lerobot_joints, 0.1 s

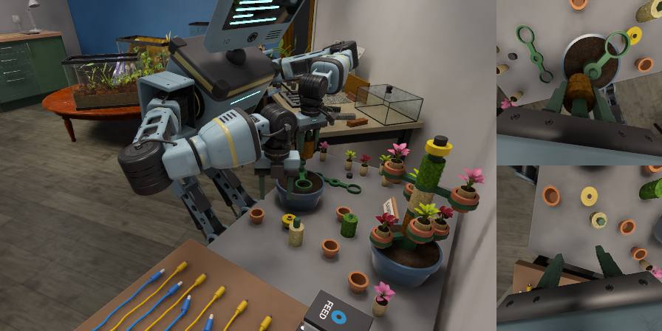R joints 117 55 -75 117 91 -101 118, 463 -257 900, 1 0 -100, 83 56 0, 58. L joints 139 20 -98 113 -76 82 62, 411 32 908, -1 1 -100, -49 -87 0, 43. Torso joints 331. Base. Camera 800 -826 1373, -52 69 -50, 81 59 -2
{"right_j1.pos": 116.6, "right_j2.pos": 54.9, "right_j3.pos": -75.1, "right_j4.pos": 116.8, "right_j5.pos": 91.5, "right_j6.pos": -100.5, "right_j7.pos": 117.7, "right_grip.pos": 53, "left_j1.pos": 138.8, "left_j2.pos": 19.7, "left_j3.pos": -98.0, "left_j4.pos": 112.8, "left_j5.pos": -76.1, "left_j6.pos": 82.4, "left_j7.pos": 61.6, "left_grip.pos": 39, "t1.pos": 331.2, "forward.pos": 0.0, "left.pos": 0.0, "turn_left.pos": 0.0}

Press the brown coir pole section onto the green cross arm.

{"right_j1.pos": 116.6, "right_j2.pos": 54.9, "right_j3.pos": -75.1, "right_j4.pos": 116.7, "right_j5.pos": 91.5, "right_j6.pos": -100.5, "right_j7.pos": 117.6, "right_grip.pos": 53, "left_j1.pos": 138.8, "left_j2.pos": 19.7, "left_j3.pos": -98.0, "left_j4.pos": 112.8, "left_j5.pos": -76.2, "left_j6.pos": 82.4, "left_j7.pos": 61.7, "left_grip.pos": 25, "t1.pos": 331.2, "forward.pos": 0.0, "left.pos": 0.2, "turn_left.pos": 0.0}
